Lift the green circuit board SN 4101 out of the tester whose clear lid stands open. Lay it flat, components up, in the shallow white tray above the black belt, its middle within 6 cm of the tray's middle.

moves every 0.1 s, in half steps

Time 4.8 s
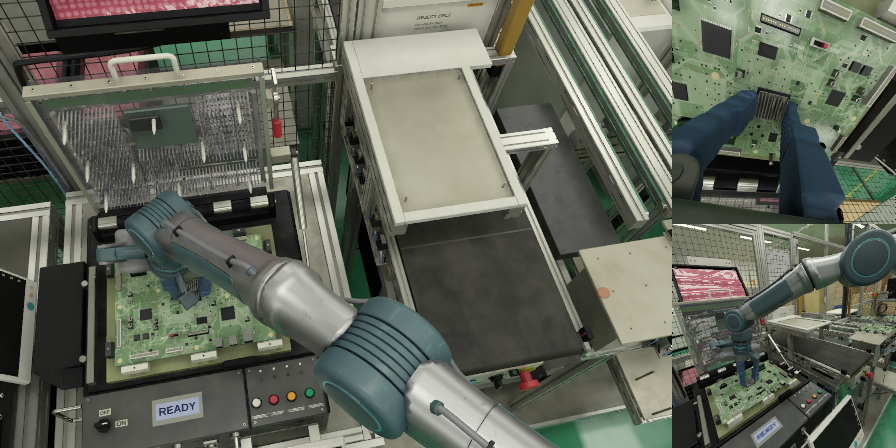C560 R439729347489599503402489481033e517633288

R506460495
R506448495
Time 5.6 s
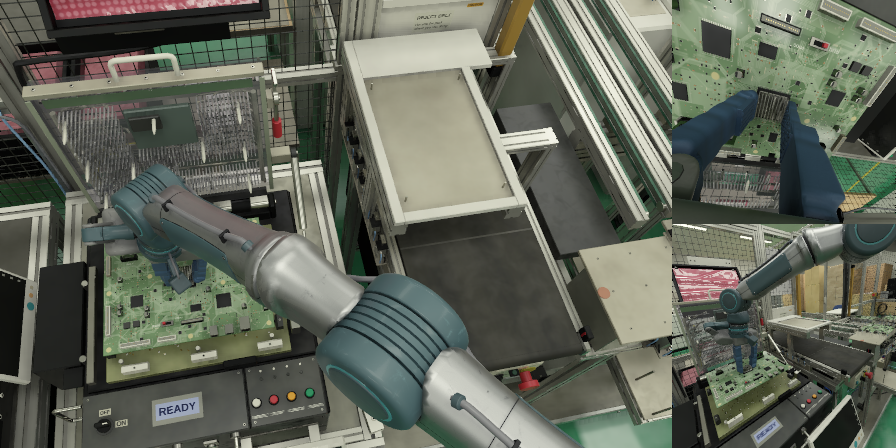C560 R439714347489599504402489481033e518619288

hold
hold
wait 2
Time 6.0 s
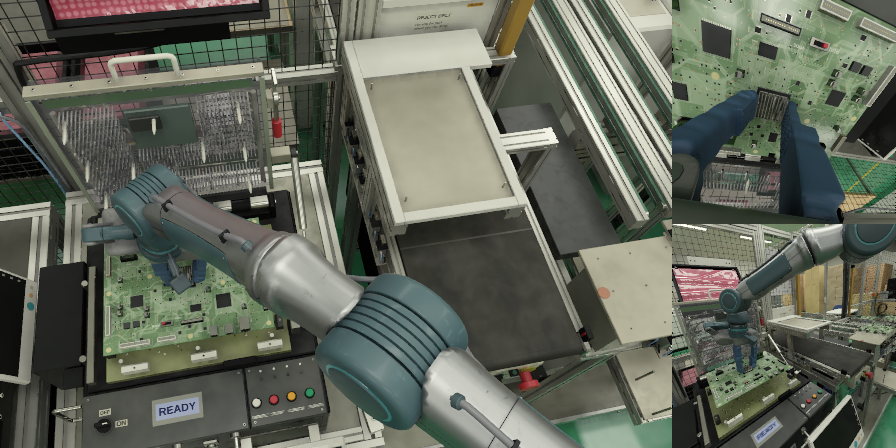C560 R439714347489599504402489481033e518619288

R508494495
R509492493
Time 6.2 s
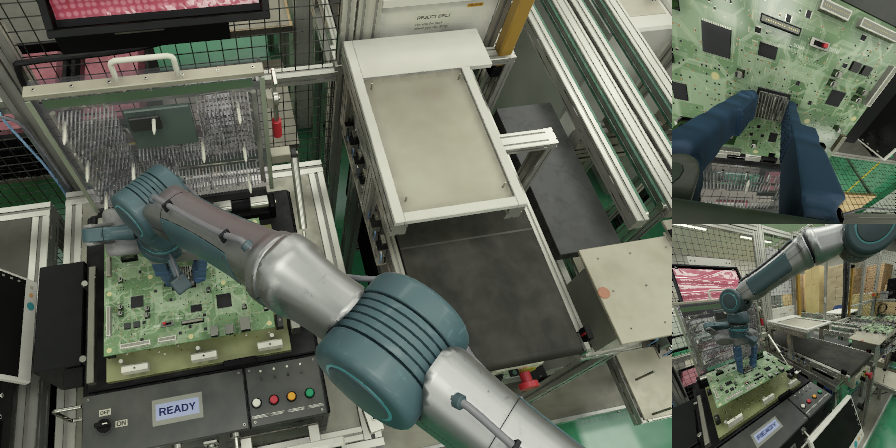C560 R439714347489599504402489481033e518618288

hold
R506490495
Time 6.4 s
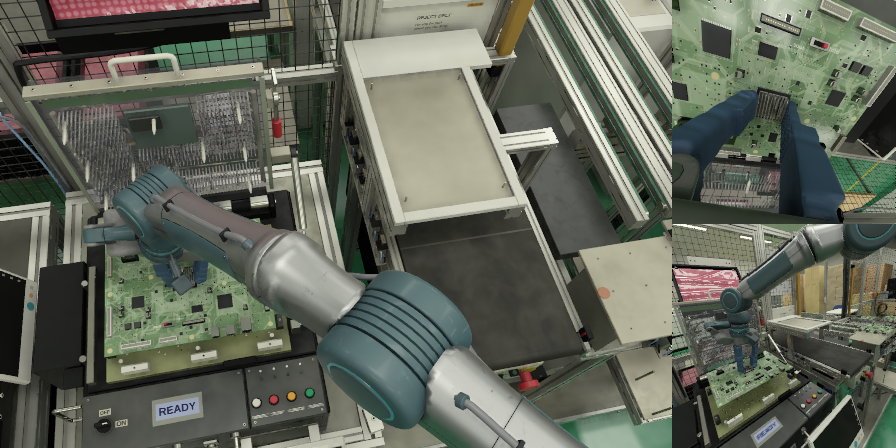C560 R440714346489599504402489481033e518617288

hold
hold
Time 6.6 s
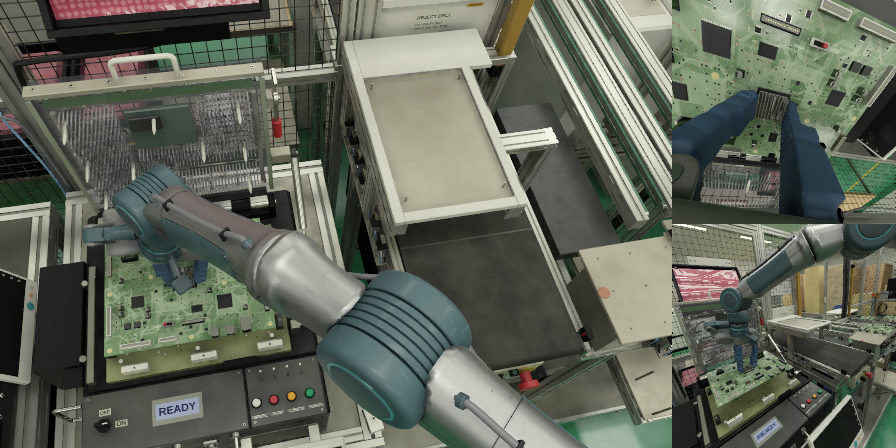C560 R440713346489599504402489481033e518617288

R520484498
R538470498
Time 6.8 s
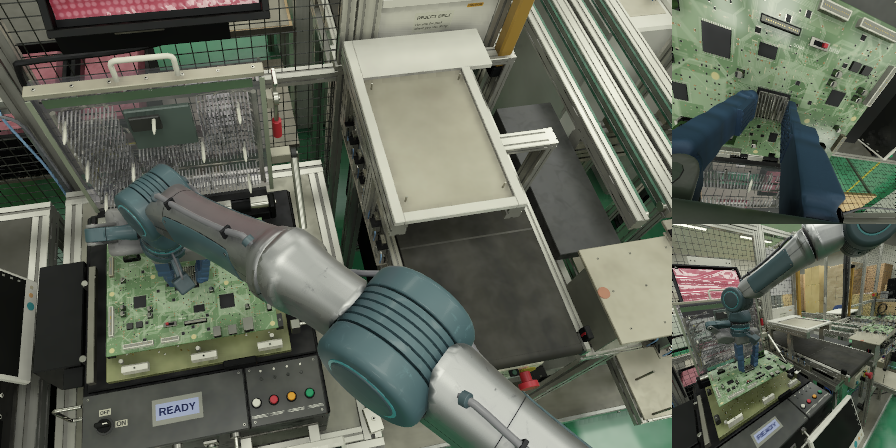C560 R441712347488599504402489481033e518615288

R558454498500508500500
R572446495500518500500
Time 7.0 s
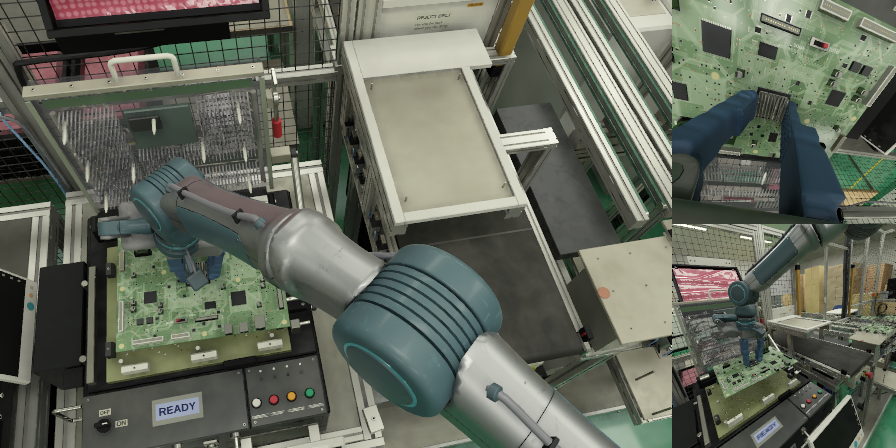C560 R448708346488599504402489485033e521605288

R584442494500524500500
R592438493498528498500
